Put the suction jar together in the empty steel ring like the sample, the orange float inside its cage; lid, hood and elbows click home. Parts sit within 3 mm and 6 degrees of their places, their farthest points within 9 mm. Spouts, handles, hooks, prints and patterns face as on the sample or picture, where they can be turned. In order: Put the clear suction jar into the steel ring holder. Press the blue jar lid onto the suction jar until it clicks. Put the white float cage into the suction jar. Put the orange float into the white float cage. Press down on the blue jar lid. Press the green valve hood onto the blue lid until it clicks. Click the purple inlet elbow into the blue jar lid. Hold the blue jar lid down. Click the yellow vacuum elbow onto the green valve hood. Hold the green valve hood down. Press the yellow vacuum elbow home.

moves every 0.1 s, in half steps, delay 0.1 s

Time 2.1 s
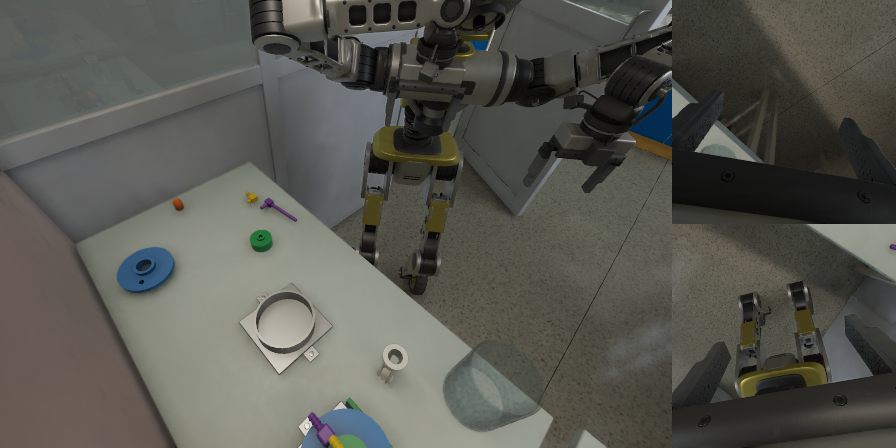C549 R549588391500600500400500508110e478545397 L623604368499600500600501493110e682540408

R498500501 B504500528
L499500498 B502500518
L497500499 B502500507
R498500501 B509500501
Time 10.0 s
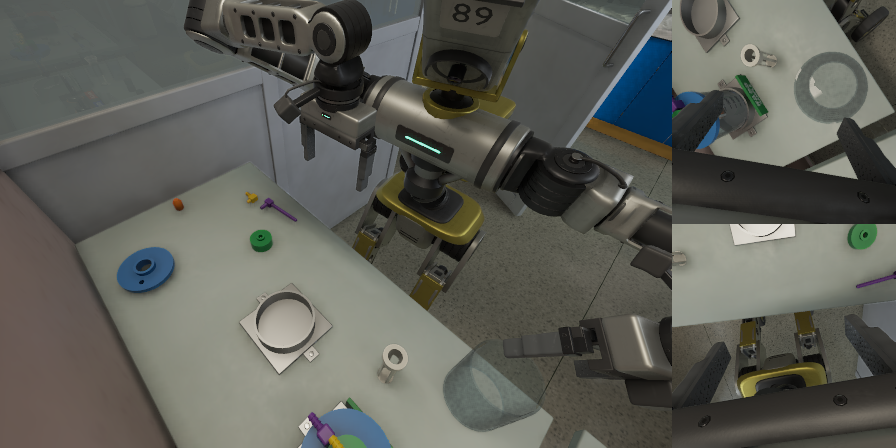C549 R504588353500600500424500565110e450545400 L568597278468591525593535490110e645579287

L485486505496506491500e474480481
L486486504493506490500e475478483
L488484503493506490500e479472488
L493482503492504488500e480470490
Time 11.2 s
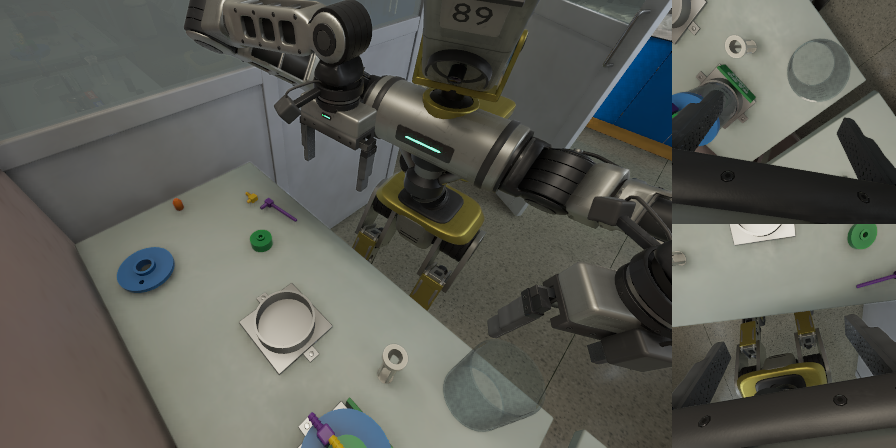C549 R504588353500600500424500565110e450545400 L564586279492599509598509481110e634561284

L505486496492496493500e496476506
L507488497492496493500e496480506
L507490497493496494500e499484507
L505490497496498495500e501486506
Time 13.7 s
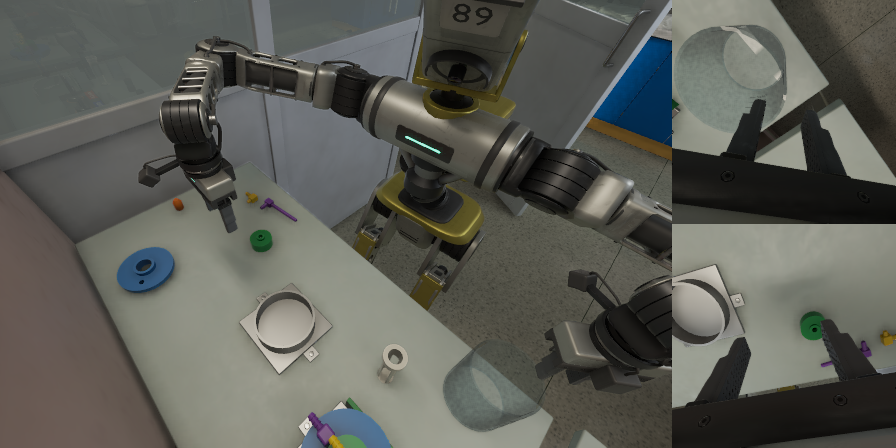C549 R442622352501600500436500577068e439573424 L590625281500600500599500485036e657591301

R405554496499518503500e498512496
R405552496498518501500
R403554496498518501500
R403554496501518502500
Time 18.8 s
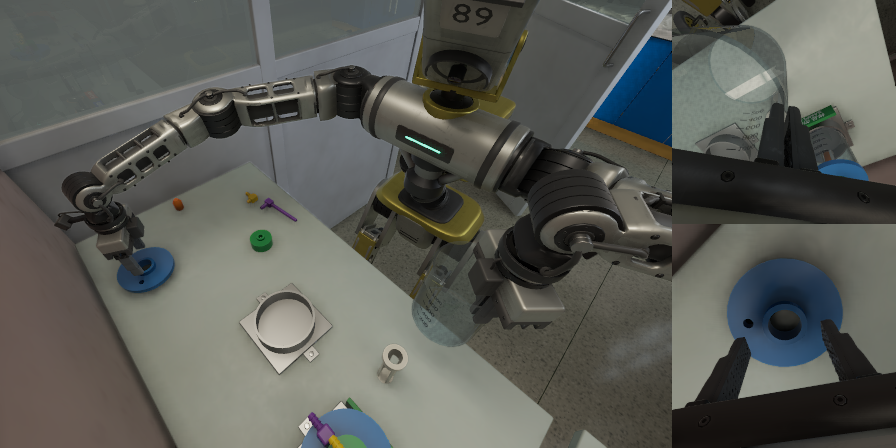C549 R390657351500600500466500594068e440589401 L553603297500600500489500401003e623556279

L426480530500568500500e418460490
L425484533501568502500e415470493
L423490534503568501500e414480496
L424494531502568499500e413486499
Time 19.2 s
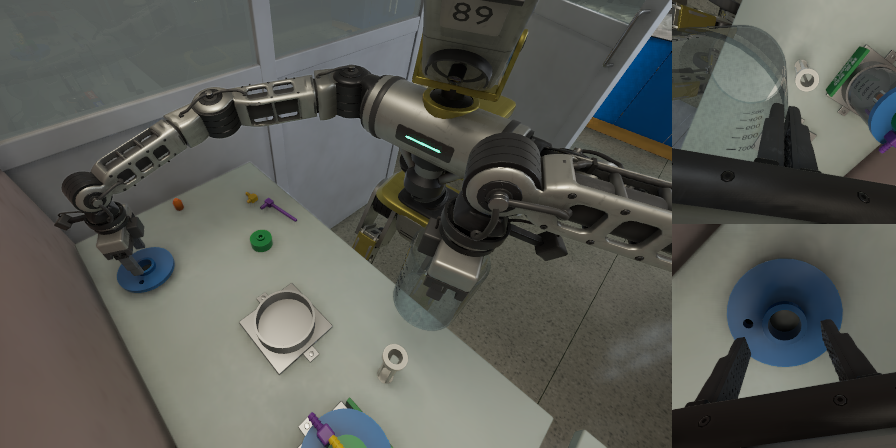C549 R390657351500600500466500594068e440589401 L537600304500600500442500418003e604549278

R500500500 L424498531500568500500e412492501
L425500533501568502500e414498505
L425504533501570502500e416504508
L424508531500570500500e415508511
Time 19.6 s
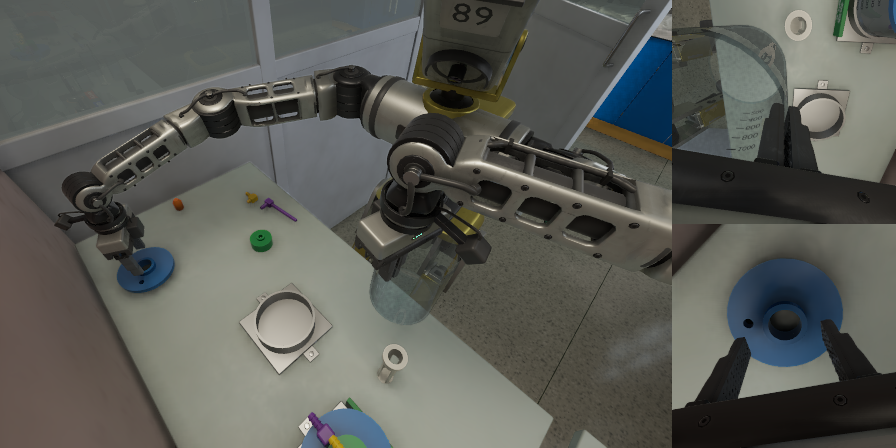C549 R390657351500600500466500594068e440589401 L520600311500600500409500458003e585549279

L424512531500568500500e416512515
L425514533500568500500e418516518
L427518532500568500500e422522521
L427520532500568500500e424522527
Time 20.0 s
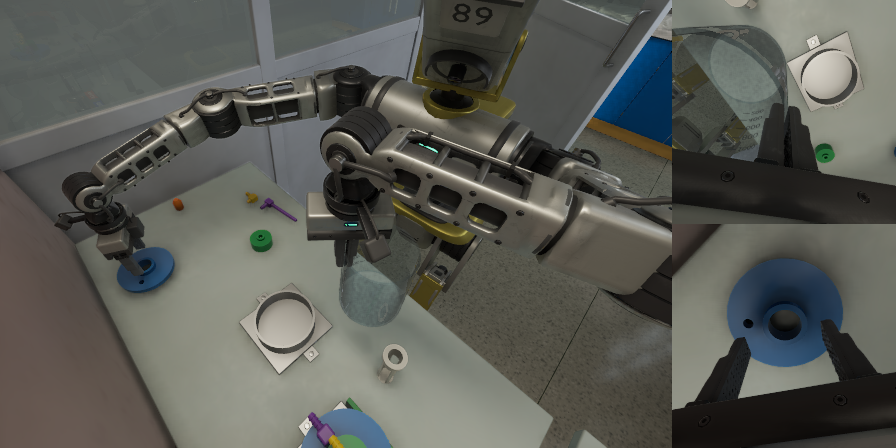C549 R390657351500600500466500594068e440589401 L504603318500600500400500507003e568552283

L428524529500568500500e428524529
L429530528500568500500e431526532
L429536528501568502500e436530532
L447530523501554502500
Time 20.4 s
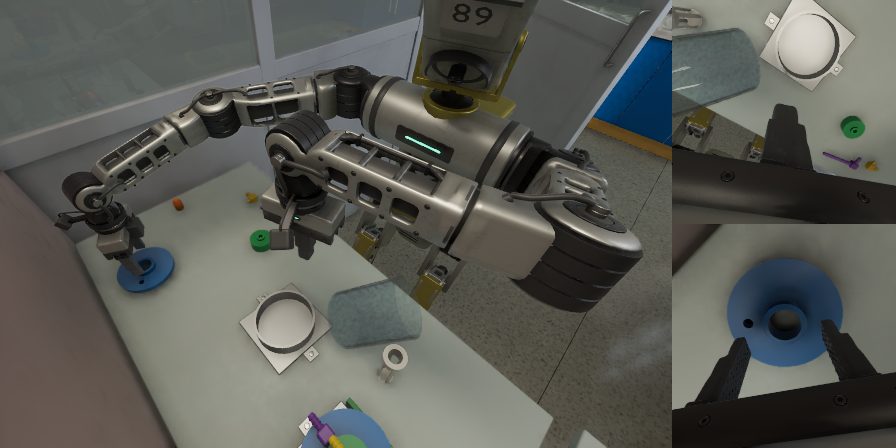C549 R390657351500600500467500594068e440589401 L489609324500600500416500555000e552558290

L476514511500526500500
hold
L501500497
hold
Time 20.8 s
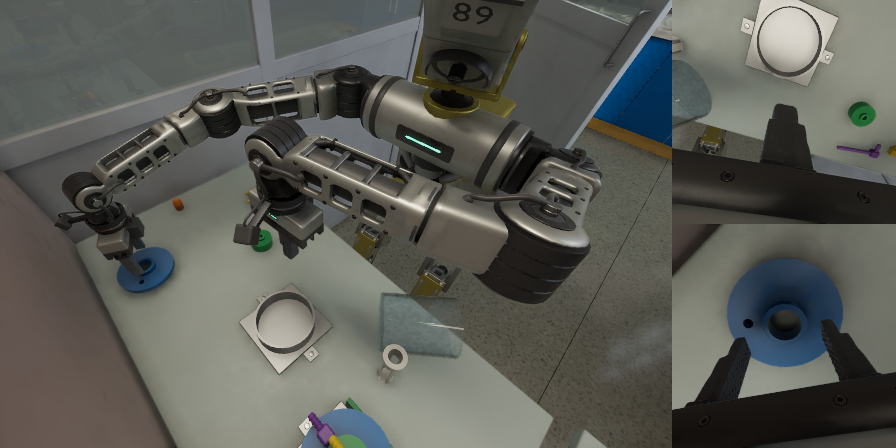C549 R390657351500600500467500594068e440589401 L486611326500600500423500564000e549559292

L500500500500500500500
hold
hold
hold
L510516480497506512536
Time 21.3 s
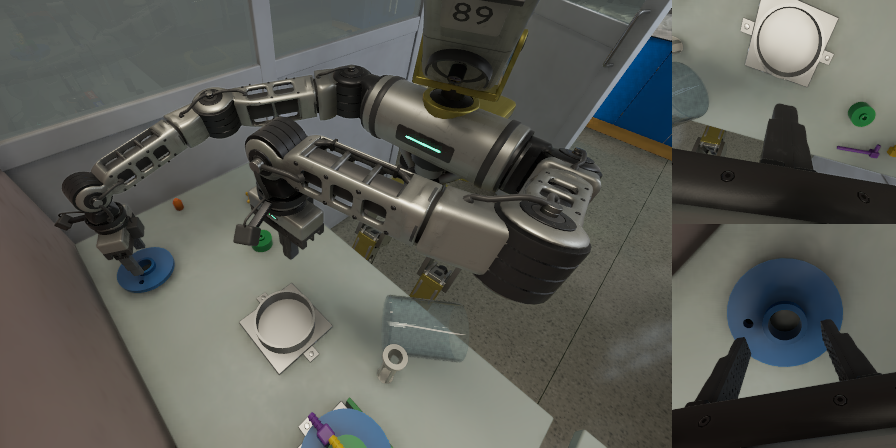C549 R390657351500600500466500594068e440589401 L486611326501600500423500564000e549559292

L523534459496512529500
L538540434498512543500
L546538423503508549500
L555532419508502551500e662550431
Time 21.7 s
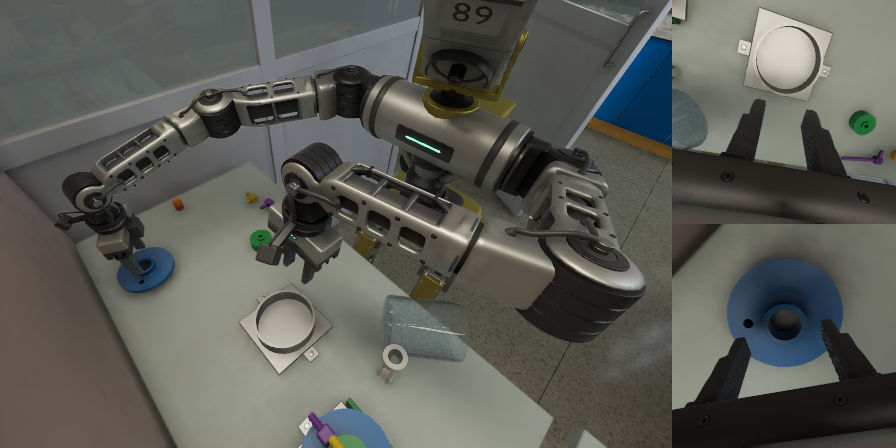C549 R390657351500600500466500594068e440589401 L491618315477597499430484570036e570566277

L563526422512498550500
L569520426515492546500
L574516428515488546500
L579510428513482547500
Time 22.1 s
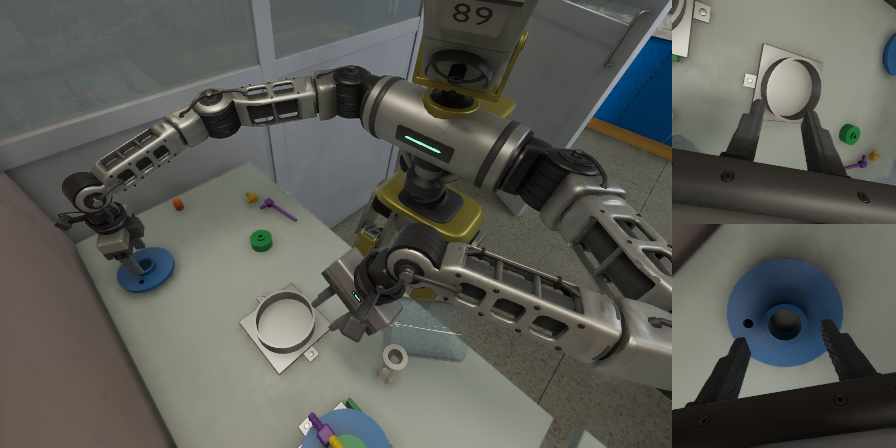C549 R390657351500600500466500594068e440589401 L505623299444583507439454565036e608579271

L582506431513476547500
L586502433510472546500
L590500434508470545500
L593496435505468544500
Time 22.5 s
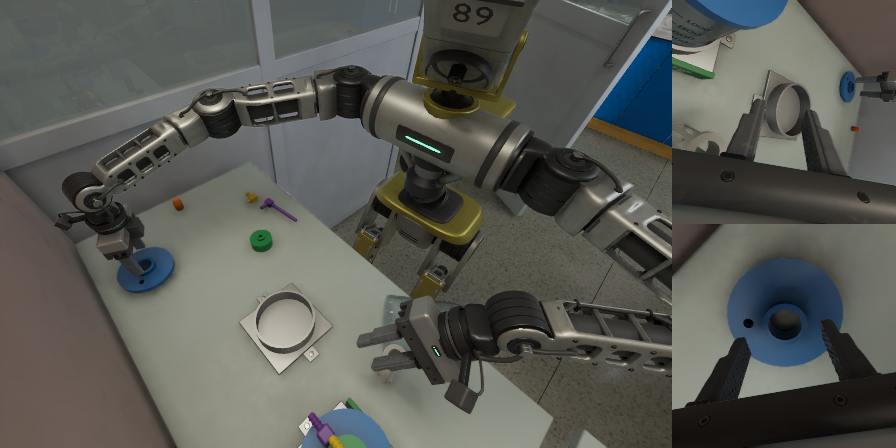C549 R390657351500600500466500594068e440589401 L522624285419558500450429550036e643584286

L595496438502466543500
L598498450500468542500
L601502457498470538500
L605510473498474534500
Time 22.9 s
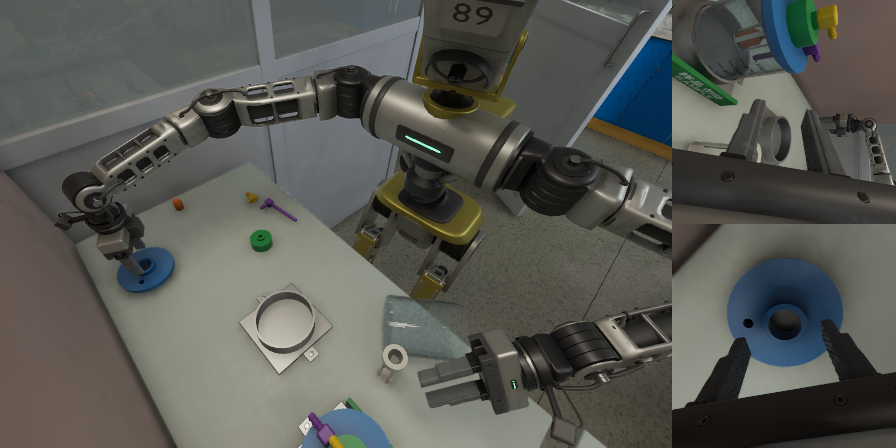C549 R390657351500600500466500594068e440589401 L543624273407531480464415538036e660579305

L604518496501482530500
L595528529506496528500
L581536555512508525500
L563540579518520520500
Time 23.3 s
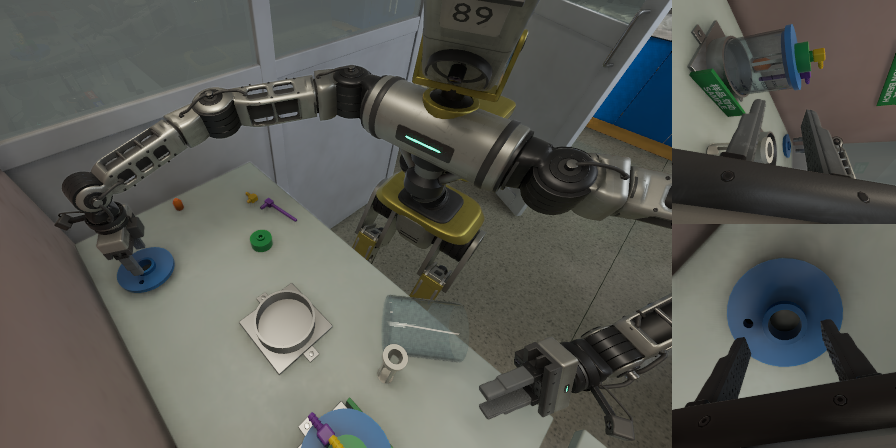C549 R390657351500600500466500594068e440589401 L565629274405511472480408533036e664572313

L550542594525530515500
L542542604530536512500
L537538608534538511500
L530530598533534509500
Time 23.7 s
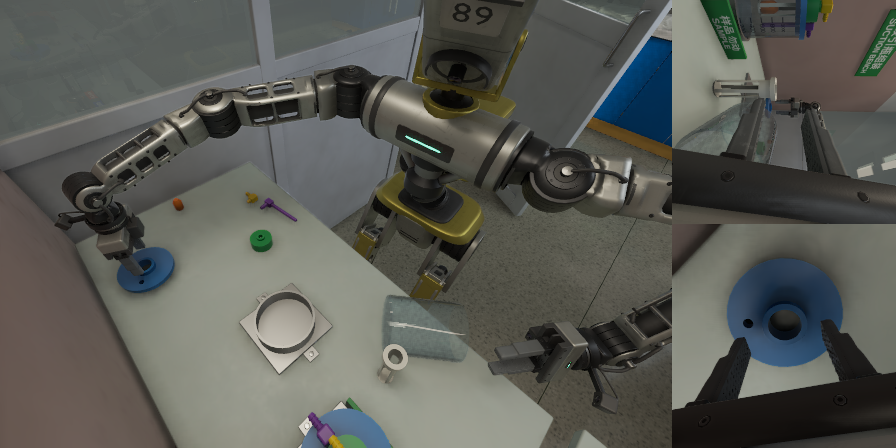C549 R390657351500600500466500594068e440589401 L576638295400504494495402517036e661571309

L522522580529530506500
L511514548517520503500
L503506516
hold
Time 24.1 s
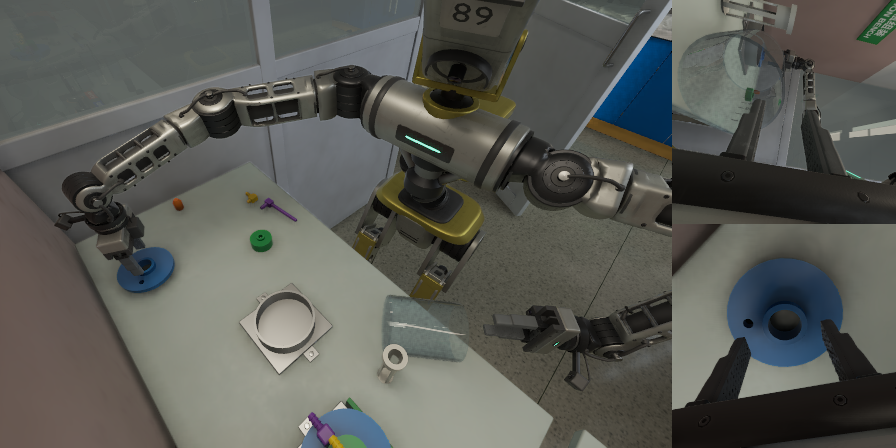C549 R390657351500600500466500594068e440589401 L581642309401500512500400500036e660574305

L498500501500500500500
L496500500
L470500503
L441500506
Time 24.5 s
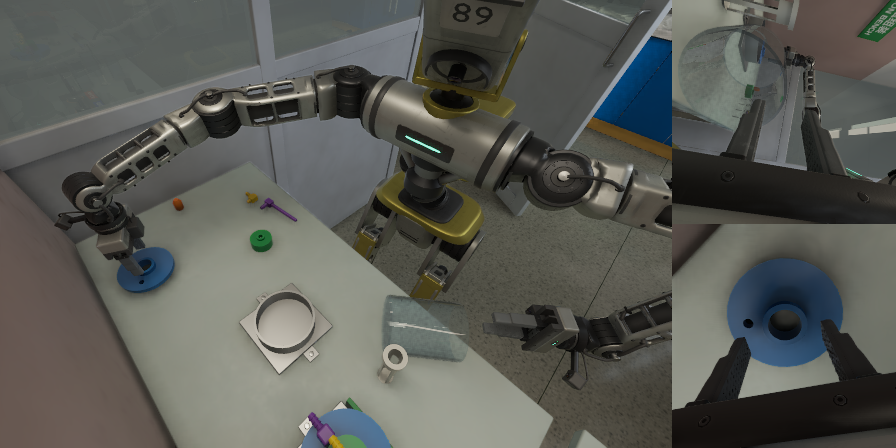C549 R390657351500600500466500594068e440589401 L580642309401500512500400500036e659575304

L431500508
L437500507
L452500507
L467500504
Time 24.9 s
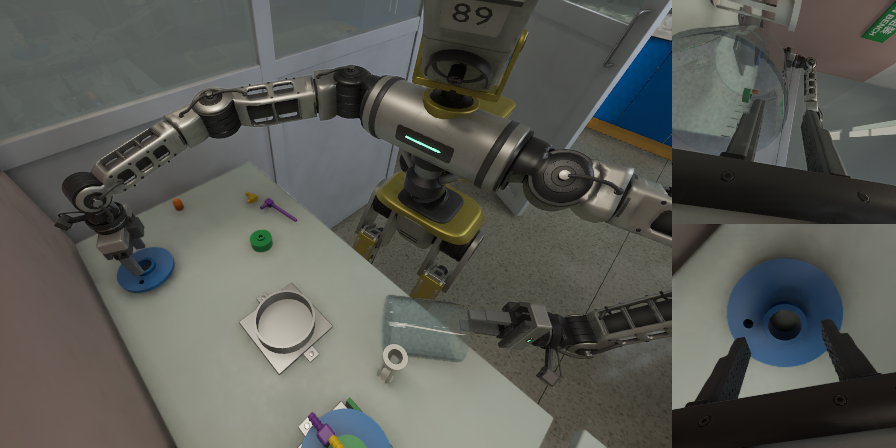C549 R390657351500600500466500594068e440589401 L566642311401500512500400500036e657580300

L483500501
L494500501
hold
hold
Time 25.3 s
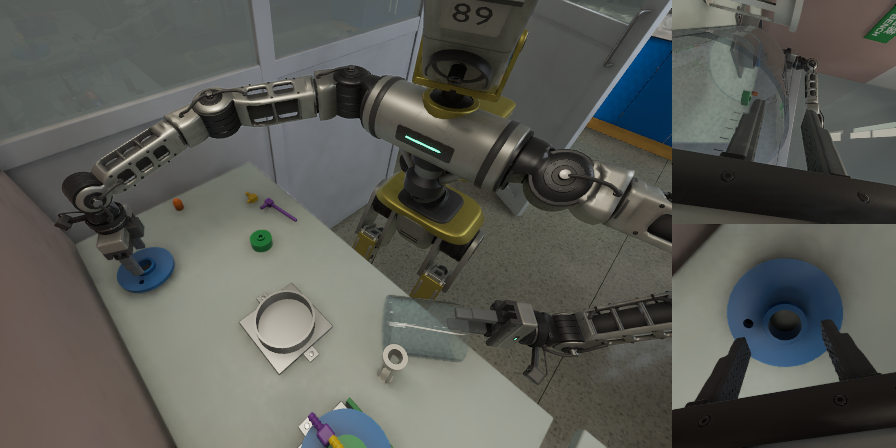C549 R390657351500600500466500594068e440589401 L563642311401500512500400500036e656581299

L500500500502500499464
hold
hold
hold
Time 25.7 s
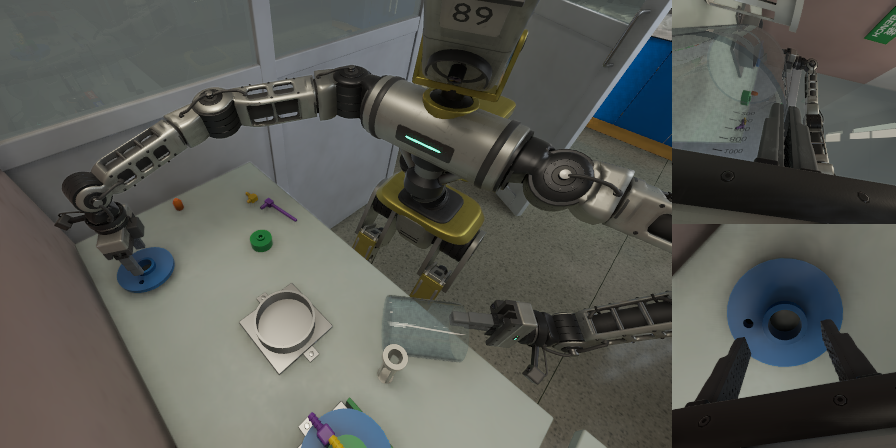C549 R390657351500600500466500594068e440589401 L563642311401500512500400500003e656581299

L500498500
L500484500
L502466499
L500470500499500503500
L500484500
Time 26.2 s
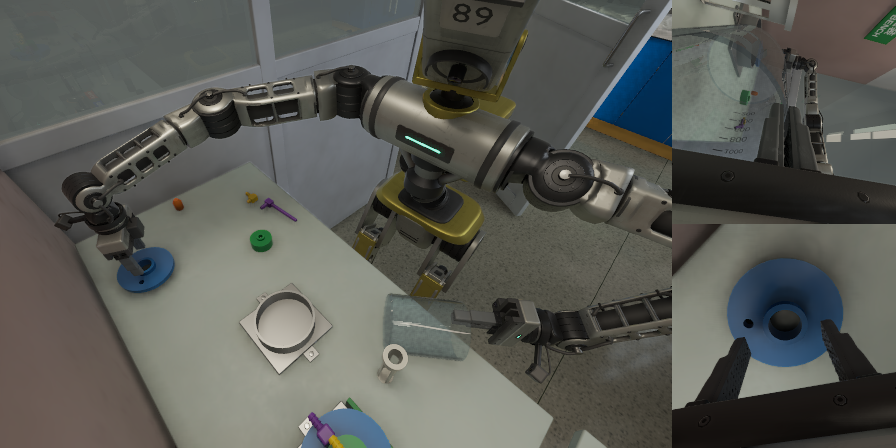C549 R390657351500600500466500594068e440589401 L563638311401501512499400500003e658577303

hold
hold
L481490511502512504500
L460482523504526505500
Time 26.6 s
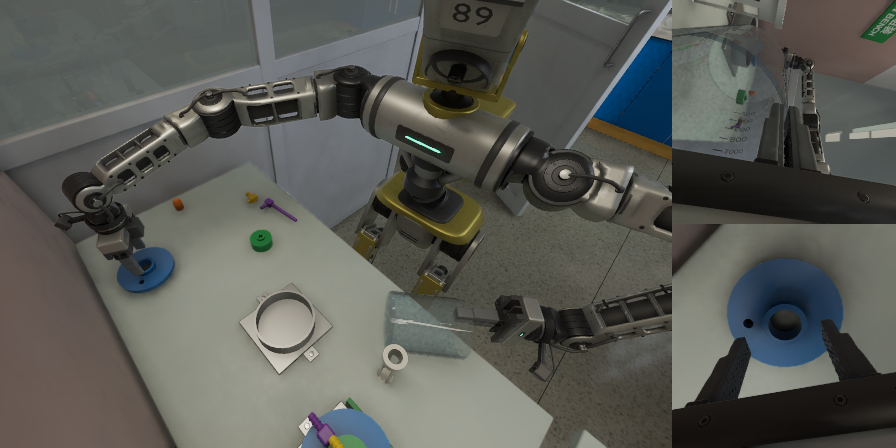C549 R390657351500600500466500594068e440589401 L563637311401500512500400500003e658577302

L443472529504538505500
L435468530501544502500
L431462528496546497500
L429460522493546494500
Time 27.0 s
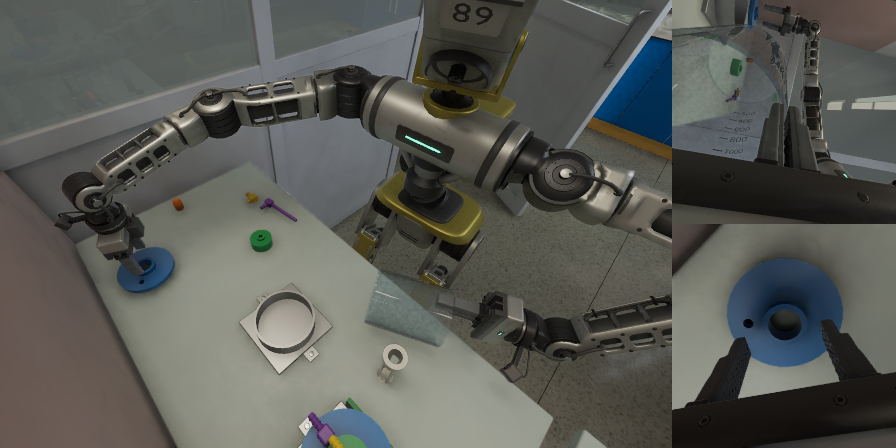C549 R390657351500600500467500594068e440589401 L550631318409499541500400498003e653584296

L426456517489544492500
L424454513485540487500
L425454510481536482500
L425456509477532480500e409500437
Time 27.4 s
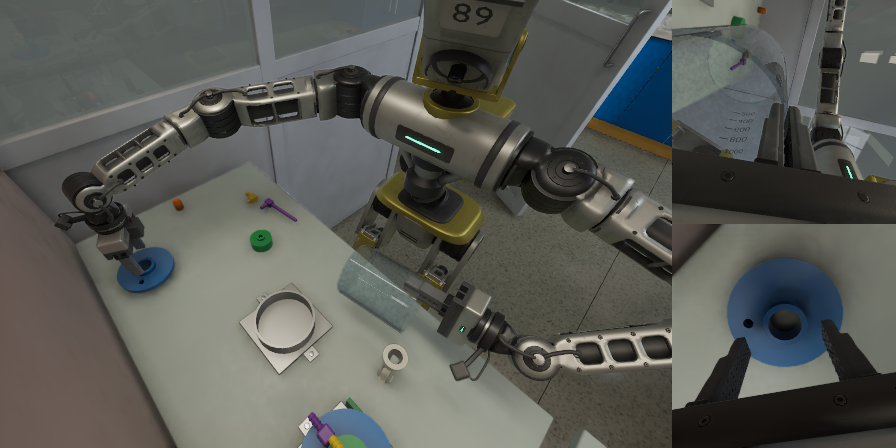C549 R390657351500600500466500594068e440589401 L534622321427512568493401510003e640590284

L424458507476528476500
L422460503473522475500
L423466501470514474500
L423472501466510474500
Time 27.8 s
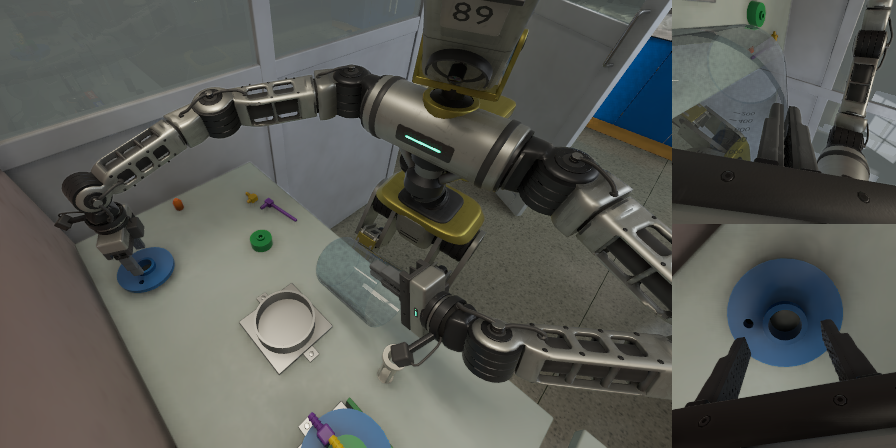C549 R390657351500600500467500594068e440589401 L518613322447539575479408533003e616583272

L423478501465504472500
L420482500465500472500
L423490501463496473500
L423496501461494474500
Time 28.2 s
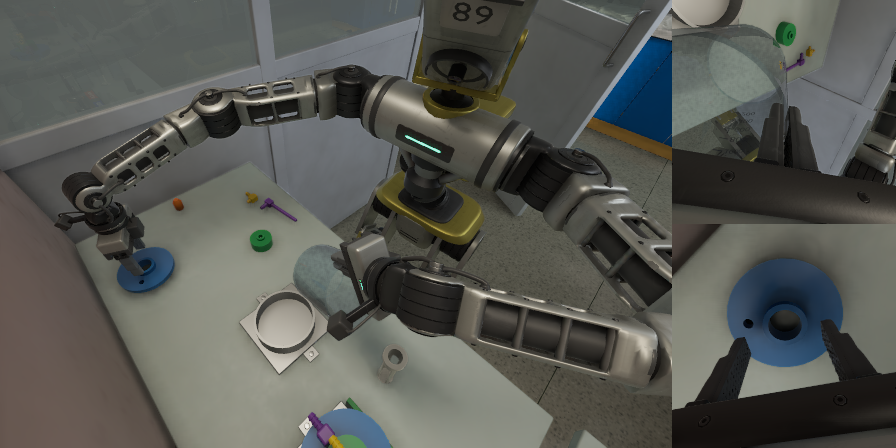C549 R390657351500600500467500594068e440589401 L501609322461568562462427557003e590567272

L424502502462494476500
L426508506462494476500
L430518511460494477500
L433528513460494475500
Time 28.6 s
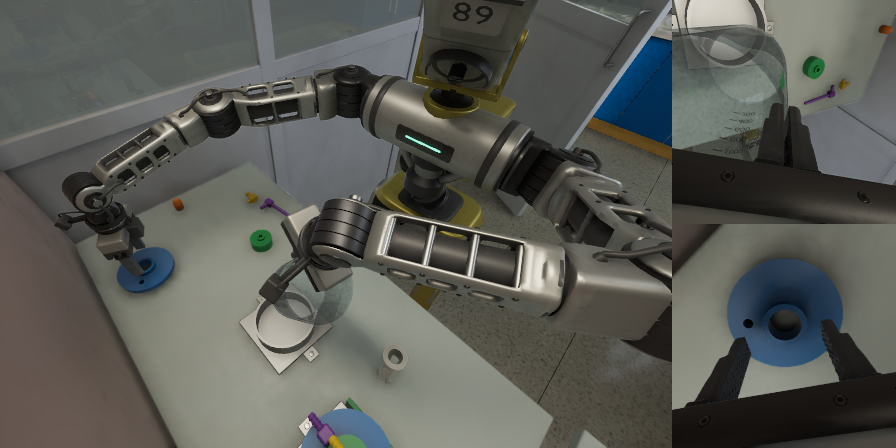C549 R390657351500600500466500594068e440589401 L485611323474589537448455573003e565553283

L442538518461496474500
L450542521463500473500
L463542524468504475500
L476538524475506481500
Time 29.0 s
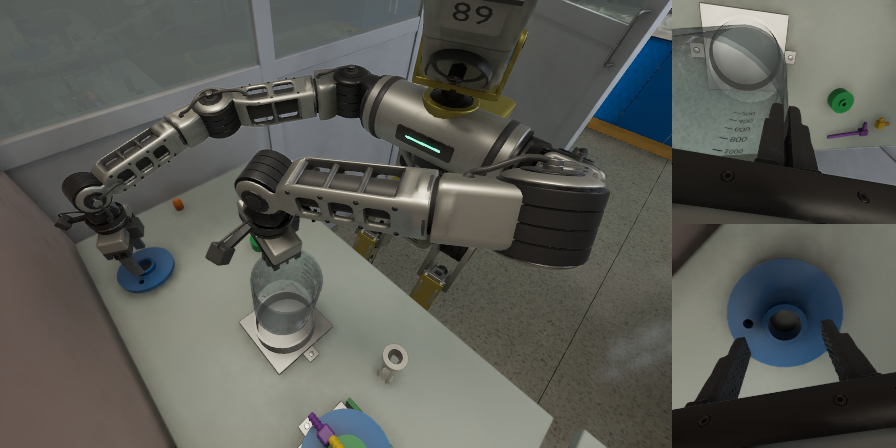C549 R390657351500600500466500594068e440589401 L473619327492599509441488580003e543552302

L489524514486504489500
hold
hold
hold
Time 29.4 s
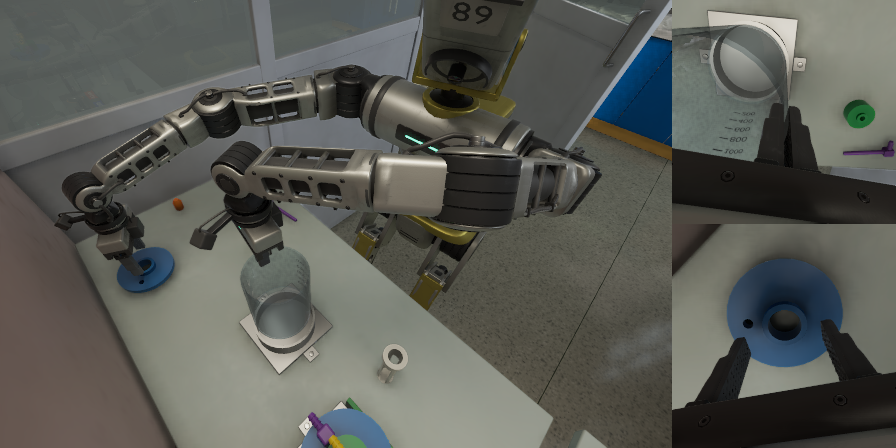C549 R390657351500600500466500594068e440589401 L471623330499600501443499582003e539554307

L501524502499502498500e493504508
L502546504498502496500e488516508
L502542504
L503524501
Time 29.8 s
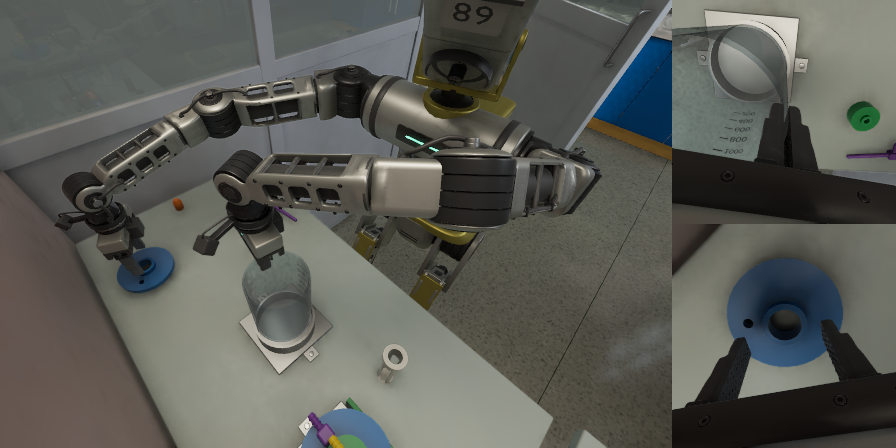C549 R390657351500600500466500594068e440589401 L471630330501600501443500582003e537556308

L502520499
L499528498
L500530500
L500524500
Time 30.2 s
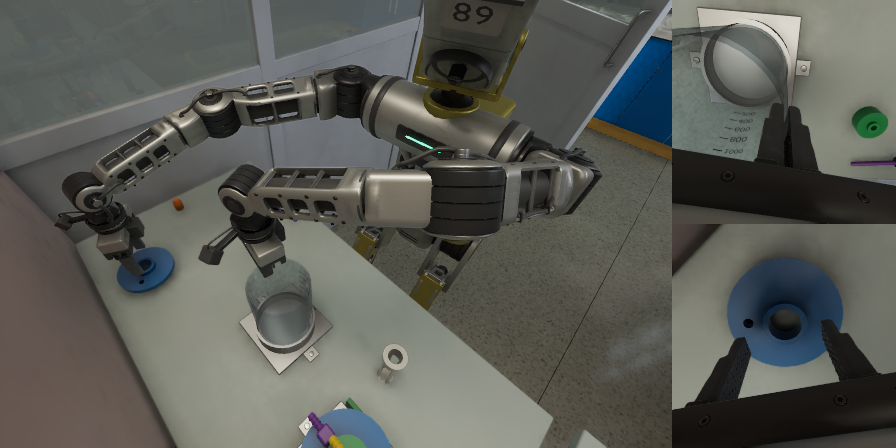C549 R390657351500600500466500594068e440589401 L471635330501600501443500582003e536559307

L502518499
L502512499
L500504500
hold
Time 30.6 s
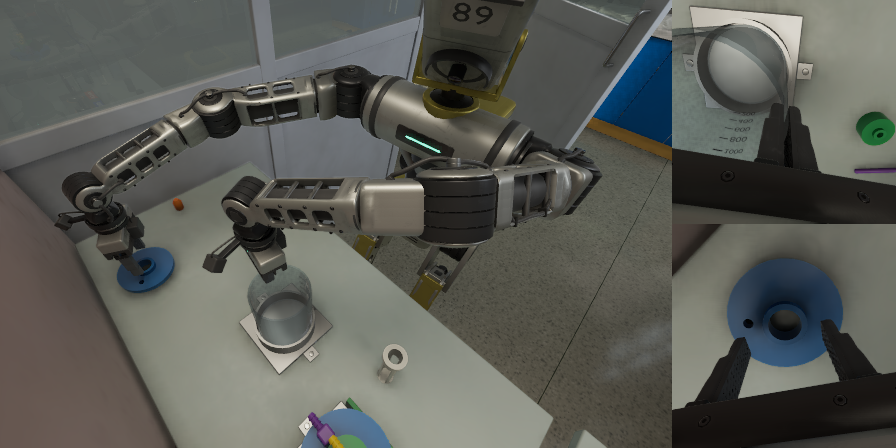C549 R390657351500600500467500594068e440589401 L471639330501600500443500582003e536561307

hold
L500500500500500500527
hold
hold
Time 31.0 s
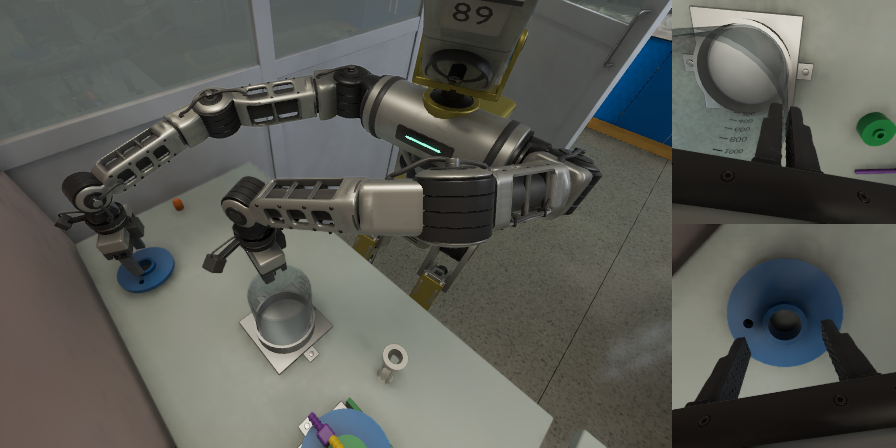C549 R390657351500600500467500594068e440589401 L471639330501600500443500582030e536561307

hold
R500512500 L500492500
R498532501 L501474502
R498540501 L501456502
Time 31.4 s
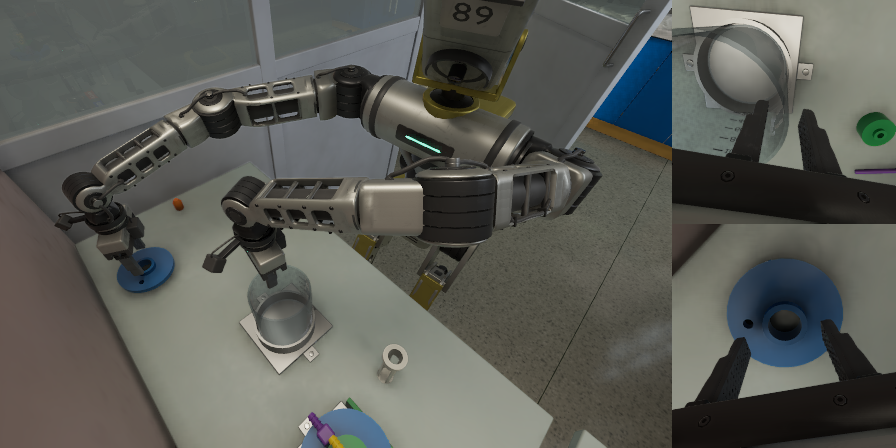C549 R390659351500600500467500594068e441590400 L471638330501600500443500582030e536559308

R498536501 L501442502
R500522500 L500450500
L500474500
R500502500 L500494500
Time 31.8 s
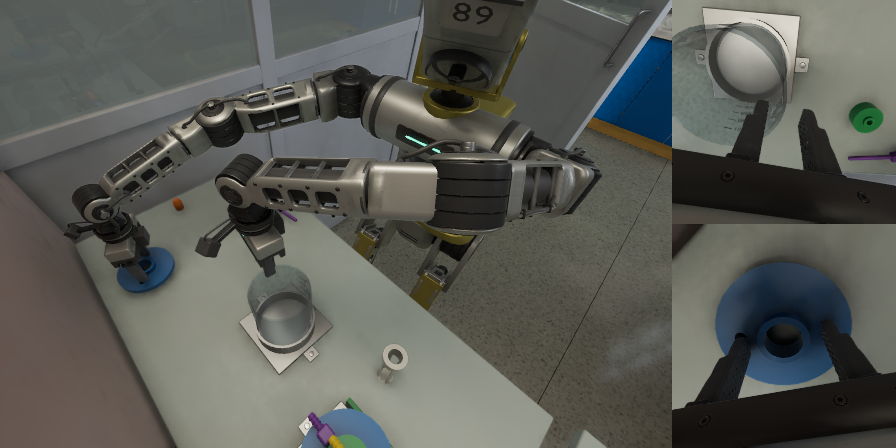C549 R390665351500600500466500594068e441593399 L471627330501600500443500582030e538555308

hold
hold
hold
R500500500500500500460 L500500500500500500534
R500500500500500500460
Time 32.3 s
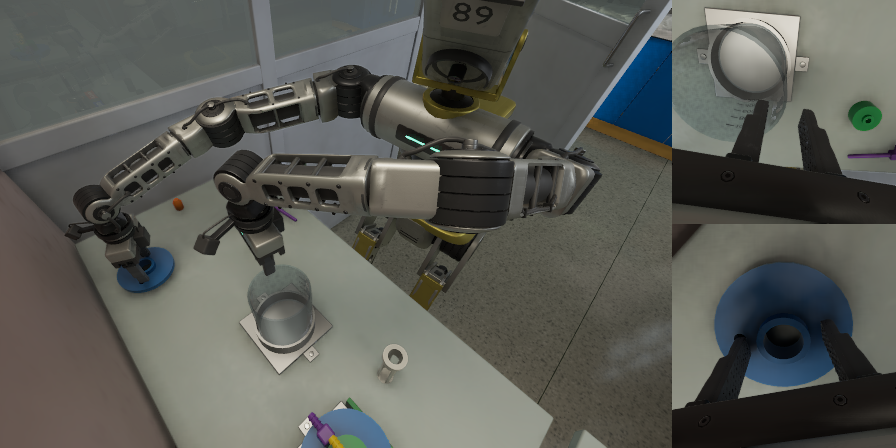C549 R390666351500600500466500594068e441593399 L471627330501600500443500582033e538555308

R500500500500500500460
R500500500500500500490
R500496500500500500490 L502498499501502502500
R500482500500500500490 L509482496508512507500
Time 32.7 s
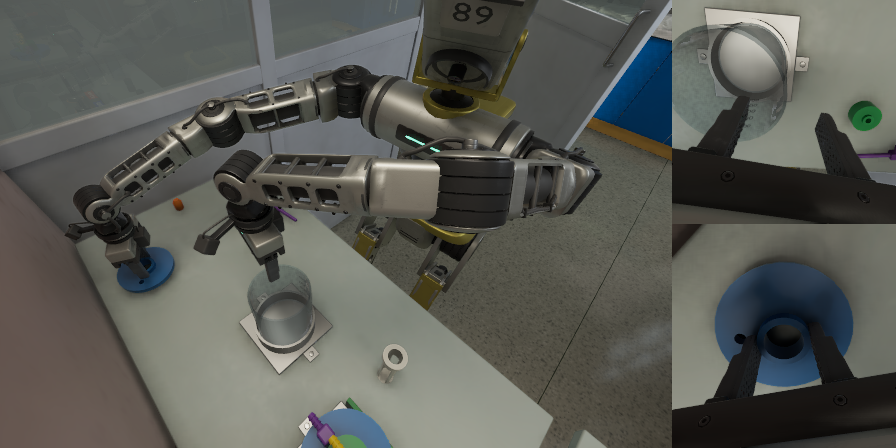C549 R390666351500600500466500594046e441593399 L472627330500600501444500583064e538555308

R502464499500504500500 L519464489516522515500
R507446497500518500500 L540464477522532523500
R518436492500536500500 L557474467524540528500
R535426486500552500500 L566484461524542533500
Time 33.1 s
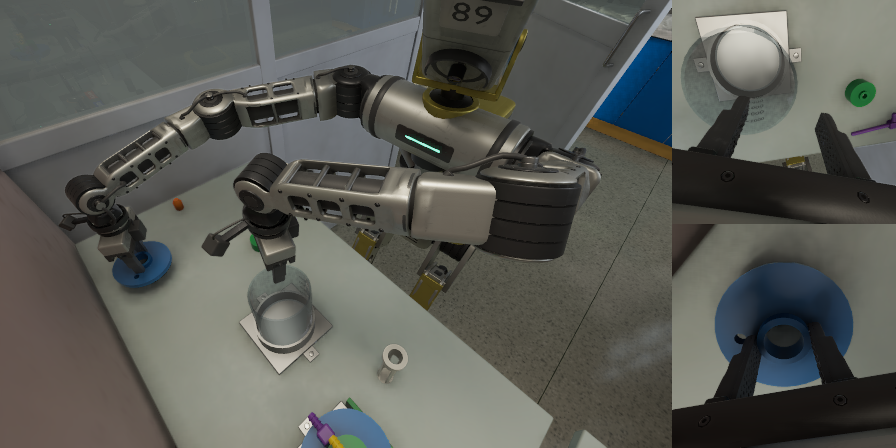C549 R391655351500600500480500598046e440588403 L479621326487598516465480592064e553553292

R551418481500560500500 L568490462522542534500
R561418480500566500500 L568494462521540536500
R569424477499568498500 L567496460520540537500
R574432474499568498500 L568500457517538541500
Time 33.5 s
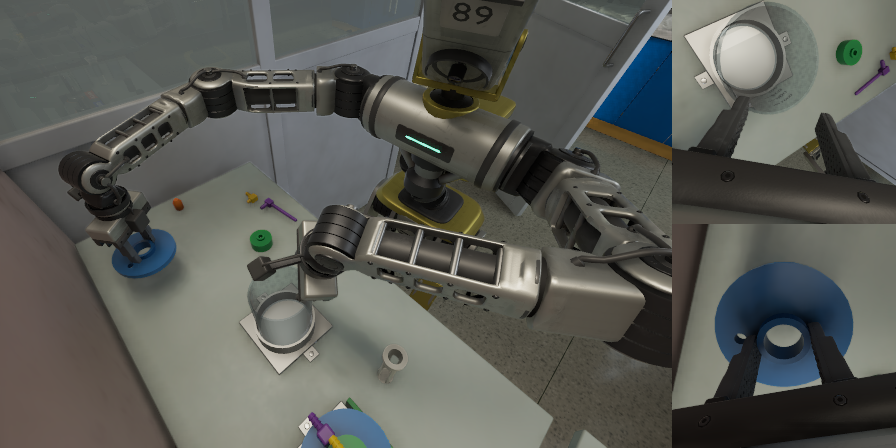C549 R404639346499600500526500597046e439579410 L494619317470588538502461592064e579563275

R579440470502566499500 L567504460516536543500
R583446470502568499500 L567506460514534544500e620570484
R589452468499568498500 L566510458511532548500e612564499
R589458468499568498500e505472487 L567514460509530549500
